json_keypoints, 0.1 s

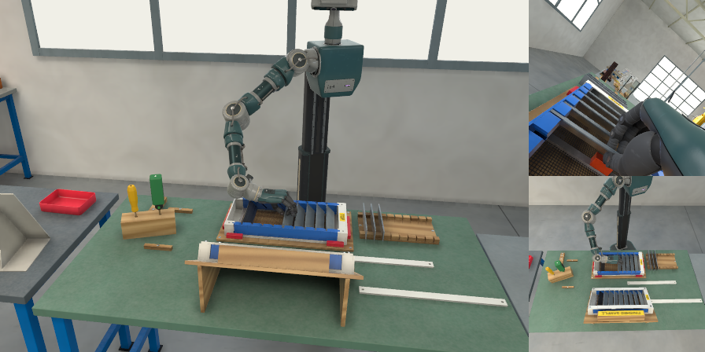R 467 -311 59, 18 50 -85, 29 79 53, 0, tips 15 30 125, 21 42 117, 5 43 113, -13 68 122, -28 70 109. Base. Camera 1876 -787 926, -87 23 -43, 26 97 0
{"arm": {"points": [445.1, -371.0, 160.9, 464.0, -318.9, 54.0, 469.8, -303.0, 64.6], "thumb": [15.3, 30.0, 125.1], "index": [20.8, 41.8, 116.7], "middle": [5.0, 42.5, 113.2], "ring": [-12.6, 68.0, 121.5], "little": [-27.8, 69.8, 109.1]}, "base": [0.0, 0.0, 0.000]}

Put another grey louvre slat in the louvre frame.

{"arm": {"points": [444.9, -371.0, 161.2, 463.8, -319.0, 54.3, 469.7, -303.1, 64.9], "thumb": [14.9, 33.6, 121.3], "index": [20.8, 43.9, 117.1], "middle": [5.0, 45.5, 114.1], "ring": [-12.6, 67.9, 121.5], "little": [-27.7, 69.7, 109.0]}}
